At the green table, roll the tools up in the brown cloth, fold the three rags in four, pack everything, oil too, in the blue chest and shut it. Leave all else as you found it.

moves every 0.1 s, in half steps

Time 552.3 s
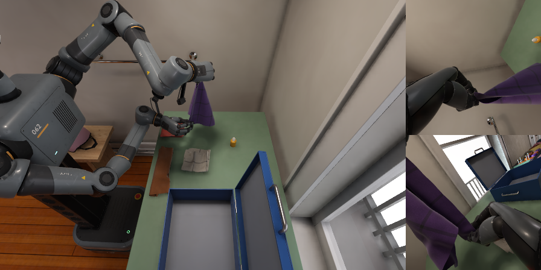C549 R482668415584534542544500410000t515538625i524551625m506551626r487548621e407660334 L496611421482558580403500477000t515461624i524450625m506453624r487452621e422565445

R502496499500498503500e511492494 L500498503
R500494500498496504500e515488487 L499498506497502500500
R500492497498494504500e516488484 L499498508494502499500
R500490497497492505500e516490482 L498498510493502498500
R500488497495490507500e517490480 L497498513490500498500
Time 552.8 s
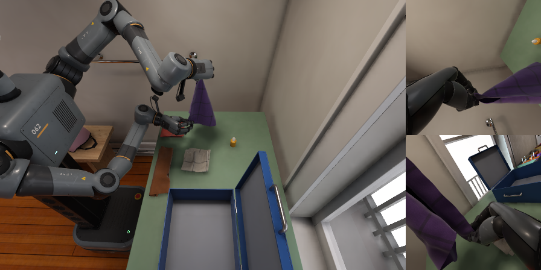C549 R483667414581538545549500413000t515538625i524550625m506551626r487548621e410657331 L496611423483561577402501479000t515461624i524450625m506453624r487452621e421564448

R500484497495488509500e516492479 L496498517490502498500
R500480497493486511500e512492477 L495498519487502497500
R500478497492484512500e512492477 L495498522487502497500
R500478497492484512500 L495498525486502499500
R502476496492484512500 L493498526485504497500
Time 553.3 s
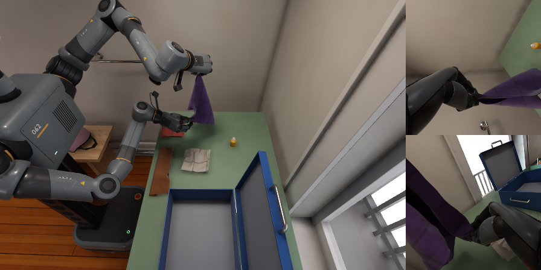C549 R482662414569549552560500420000t515538625i524550625m506551626r487548621e414655325 L495611429486570570402500480000t515461624i524450625m506453624r487452621e416565456

R502476496490482513500 L492498528485504497500
R500476497490482513500e521478478 L492498528485504497500
R500476497490482513500e522474479 L493498526485504497500
R499476496489484512500e517480483 L492498528486504499500
R500476497489484512500 L492498528486502499500
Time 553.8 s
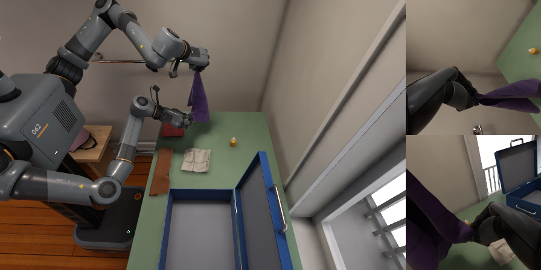C549 R482656413554562557572501431000t515538625i524550625m506551626r487548621e418650320 L493611436490580560401500484000t515461624i524450625m506453624r487452621e409566467

R500476497486484512500 L490498526485502497500
R499474498486484512500 L489498527485504497500
R499476498486484512500 L489498530486504499500
R499476498486484512500 L490498529486504499500
R499476498486484512500e516474494 L489500527485504497500
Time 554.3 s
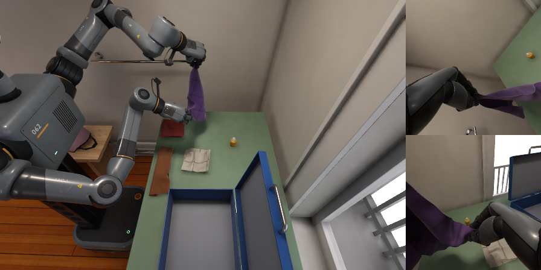C549 R481650413538574555582501442000t515538625i524550625m506551626r487548621e421646319 L491610443494587549401500488000t515461624i524450625m506453624r487452621e401569476

R499478498485484510500e522462492 L489500527485504497500
R497476500485484510500e525452490 L490498529484504500500
R497476500485484510500e520458493 L489498530484504500500
R497476500485484510500e514468501 L487502531483506498500
R497476500484484508500 L487504531485506497500
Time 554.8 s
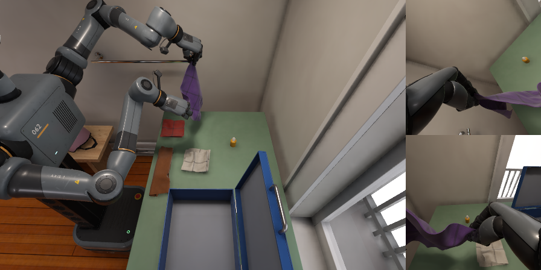C549 R480644412524585548589501455000t515538625i524550625m506551626r487548621e426636317 L488611451497594535400500492000t515461624i524451625m506453624r487452621e391573484

R497476500484484508500 L486506533485506497500
R497478500484484508500 L484508534484506500500
R496478501484484506500e514458501 L484512534484506500500
R496476501484484506500e517444496 L484514531484504500500
R496476501484484506500 L484514531484504500500
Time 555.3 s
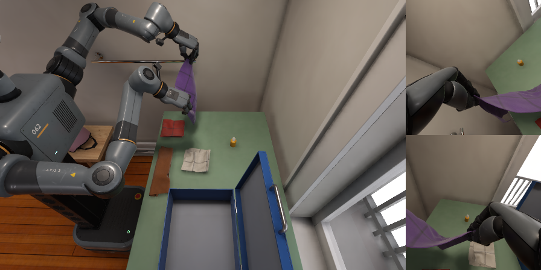C549 R479639412512592537595500468000t515539625i524550625m506551626r487548621e430625318 L484614459499598521400500497000t515461624i524451625m506453624r487452621e380578490

R496478501484484506500 L485514528487506500500
R494478502484484506500 L483514527487506500500
R495478504483484504500 L485516526489504499500
R494478502483484504500 L485522523490502500500
R493478504484484503500 L487526519493502501500
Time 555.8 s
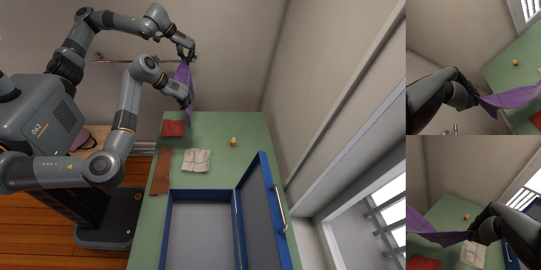C549 R477633412503597523598501483000t515539625i524550625m506551626r487548621e431618321 L480619465500599511400500501000t515461624i524451624m506453624r487452621e371582492

R493482504486486502500 L487526516493504501500
R494484502487486503500 L489528515493502501500
R494484502488488502500e504468507 L490526513494502499500
R495486504490490500500e503466503 L492522509
R497488503493492501500e502468499 L492518506497502500500
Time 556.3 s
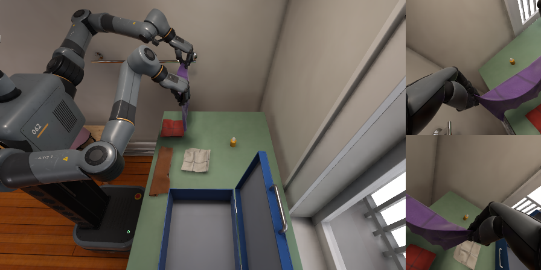C549 R475629413500599512600501494000t515539625i524550625m506551626r487548621e432610323 L477626469500600506400500503000t515461624i524451624m506453624r487452621e366584494

R497492500494494499500e502476499 L494514505
R499494498496496501500 L495510504
R498496501 L498506501
R498498501500498500500 L500504500
hold
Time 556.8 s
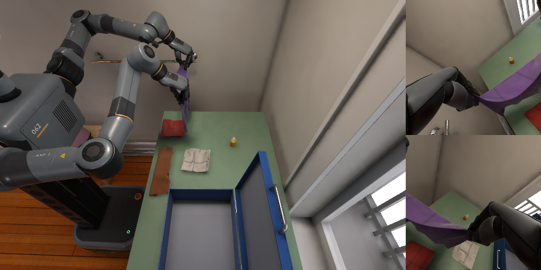C549 R475628413499600509600501497000t515539625i524550625m506551626r487548621e432607324 L477628469500600506400500503000t515461624i524451624m506453624r487452621e365585494

hold
hold
hold
hold
hold
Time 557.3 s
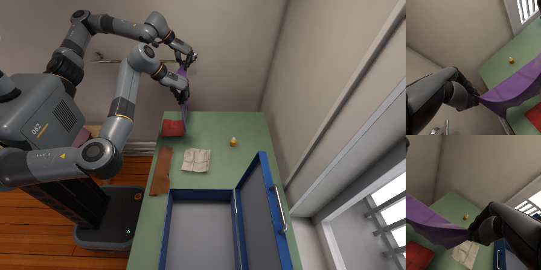C549 R475628413499600509600501497000t515539625i524550625m506551626r487548621e432607323 L477628469500600506400500503000t515461624i524451624m506453624r487452621e365585494

hold
hold
hold
hold
hold
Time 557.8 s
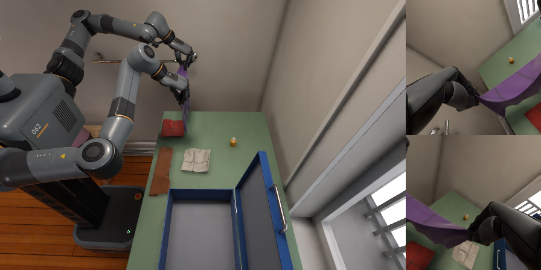C549 R475628413499600509600501497000t515539625i524550625m506551626r487548621e432607323 L477628469500600506400500503000t515461624i524451624m506453624r487452621e365585494

hold
hold
hold
hold
hold
hold
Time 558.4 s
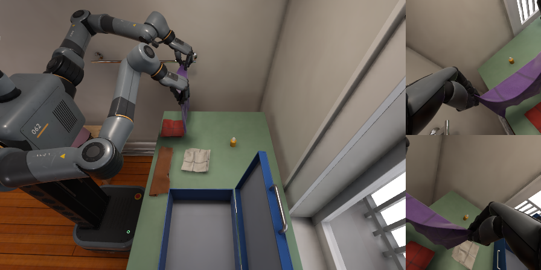C549 R475628413499600509600501497000t515539625i524550625m506551626r487548621e432607323 L477628469500600506400500503000t515461624i524451624m506453624r487452621e365585494

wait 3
R499502498 L498502501
R500506497 L498506501498500501500
R500510497 L500510500
R502514499499500498500 L500514500497500500500
R500520497 L500518500
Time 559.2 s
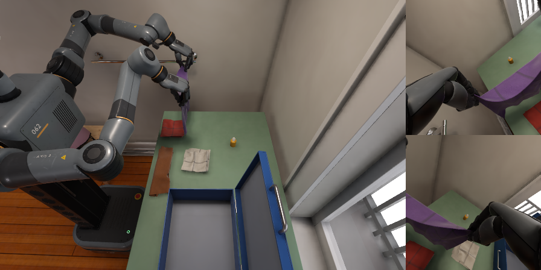C549 R475631413500600509600500497000t515539625i524550625m506551626r487548621e432608323 L477630470500600504400500503000t515461624i524451624m506453624r487452621e365585494

R499524498 L501522502497500500500
R500526497 L501528502497500500500
R502530496 L503532503496500501500
R503534495 L504534502496500501500
R505536496 L506536501496500498500
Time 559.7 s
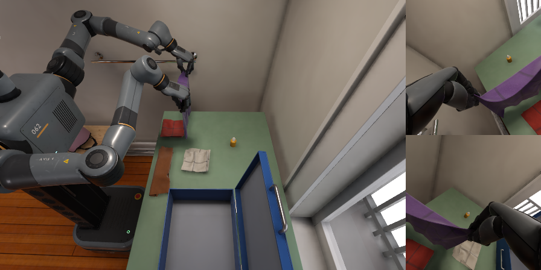C549 R476639412500600509600500497000t515539625i524550625m506551626r487548621e432612321 L477639470500600501400500503000t515461624i524451624m506453624r487452621e365585494

R506536498 L506536501
R506536498 L506536501
R510534500e499510496 L510534500498500501500
R514534498e500508500 L516534500
R522532498e500504500 L523532499
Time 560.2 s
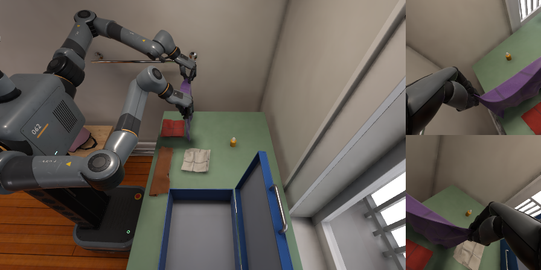C549 R479648411500600508600500497000t515539625i524550625m506551626r487548621e432616320 L480648470499600499400499504000t515461624i524451624m506453624r487452621e368585494

R527530498e499508506 L527530498
R532528497 L530528499
R532528497 L533526499
R532526497500502497500 L531526500500500497500
R530524499 L530524499
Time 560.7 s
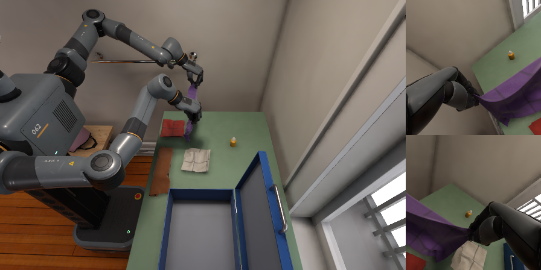C549 R487656411501600508600500496000t515539625i524550625m506551626r487548621e431618322 L489656470500600499400500504000t515461624i524451624m506453624r487452621e378584492

R530524499500500497500 L530522499500500497500e534494490
R533522499499500496500 L533520499501500494500
R534520497501500494500 L534518497
R533518499499500493500 L533522499501500494500
R533520499499500493500 L533518499499500493500
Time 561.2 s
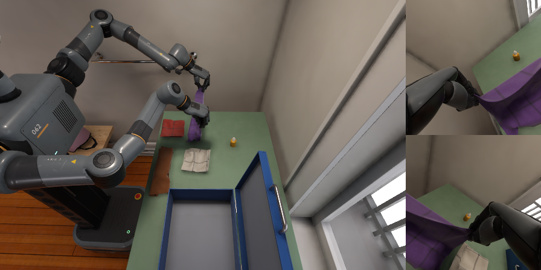C549 R496662411505600508600496496000t515539625i524550625m506551626r487548621e431620324 L498662469504600500400504504000t515461624i524451624m506453624r487452621e387584490

R533518499501500492500 L533518499498498491500
R536516496501500492500 L537516501500498490500
R537516498501500492500 L540514498501500492500
R540514498500500490500 L540514498500500490500
R540514498500500490500e497498515 L541514500501500489500
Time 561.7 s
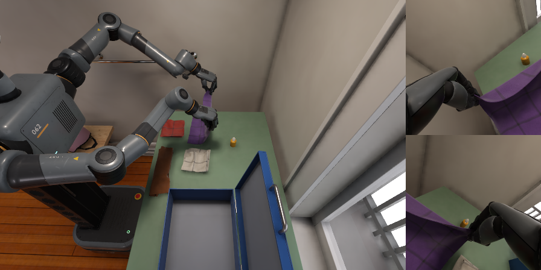C549 R507666410512599507599488496000t515539625i524550625m506551626r487548621e430621328 L508666469512599499401512503000t515461624i524451624m506454624r487452621e395586487

R537514498500500487500 L537514501500500487500
R532516497501500486500 L533514499500500487500
R524522498500500487500 L524518498498500486500
R517524499498500486500 L518522500500500484500
R510528500500500484500 L511528501500500484500
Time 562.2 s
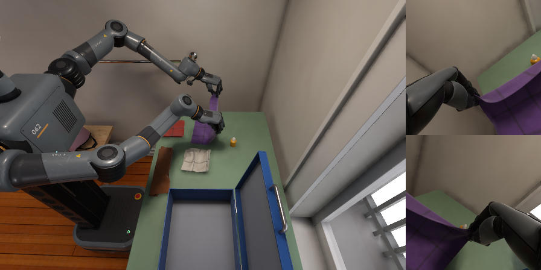C549 R514671410524597507597476497000t515539625i524550625m506551626r487548621e429624331 L516671469524597499403524503000t515461624i524451624m506454624r487452621e399594487

R507530499502500483500 L508530501499500483500
R502530499500500487500 L503530500500500484500
R497528500500500490500 L496528501501500489500
R490524500501500492500 L490522500501500492500
R487520500499500493500 L487518500499500493500
